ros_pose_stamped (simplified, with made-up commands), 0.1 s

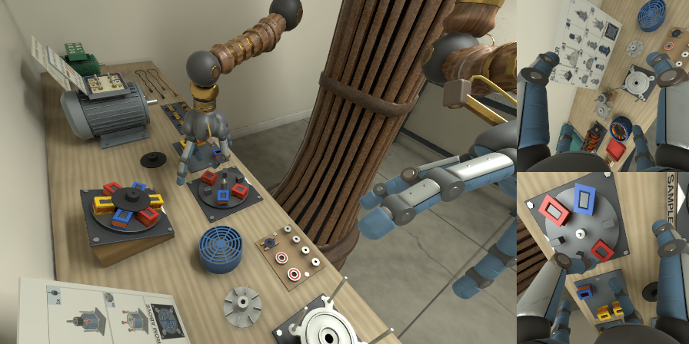R 567 -114 82, 3 0 -100, 32 -95 1, 40, tips 0 -30 178, 119 0 176, 0 30 178, -119 0 176. L 634 456 355, 61 -17 -77, -50 -84 -20, 195, tips 0 110 179, 110 0 179, 0 -110 179, -110 0 179. Base. Camera 877 418 590, -53 -52 -67, -75 66 8
right_pose: {position: {x: 0.5669, y: -0.1139, z: 0.0822}, orientation: {x: 0.987, y: 0.163, z: 0.013, w: 0.002}}
right_gripper: {position: 0.0399}
right_thumb: {thumb_x: 0.0000, thumb_y: -0.0295, thumb_z: 0.1784}
right_index: {index_x: 0.1187, index_y: 0.0000, index_z: 0.1759}
right_middle: {middle_x: -0.0001, middle_y: 0.0299, middle_z: 0.1780}
right_ring: {ring_x: -0.1185, ring_y: 0.0000, ring_z: 0.1760}
left_pose: {position: {x: 0.6340, y: 0.4557, z: 0.3552}, orientation: {x: -0.900, y: 0.279, z: -0.336, w: 0.009}}
left_gripper: {position: 0.1954}
left_thumb: {thumb_x: 0.0000, thumb_y: 0.1098, thumb_z: 0.1788}
left_index: {index_x: 0.1099, index_y: 0.0000, index_z: 0.1788}
left_middle: {middle_x: 0.0000, middle_y: -0.1098, middle_z: 0.1788}
left_ring: {ring_x: -0.1099, ring_y: 0.0000, ring_z: 0.1788}
base: {forward: 0.0000, left: 0.0000, turn_left: 0.000}

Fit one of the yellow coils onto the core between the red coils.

right_pose: {position: {x: 0.5405, y: -0.1711, z: 0.0864}, orientation: {x: 0.994, y: 0.102, z: 0.032, w: 0.005}}
right_gripper: {position: 0.0422}
right_thumb: {thumb_x: 0.0000, thumb_y: -0.0305, thumb_z: 0.1784}
right_index: {index_x: 0.1369, index_y: 0.0000, index_z: 0.1646}
right_middle: {middle_x: -0.0001, middle_y: 0.0315, middle_z: 0.1785}
right_ring: {ring_x: -0.1367, ring_y: 0.0000, ring_z: 0.1647}
left_pose: {position: {x: 0.6336, y: 0.4554, z: 0.3555}, orientation: {x: -0.900, y: 0.279, z: -0.335, w: 0.009}}
base: {forward: 0.0002, left: 0.0001, turn_left: 0.000}
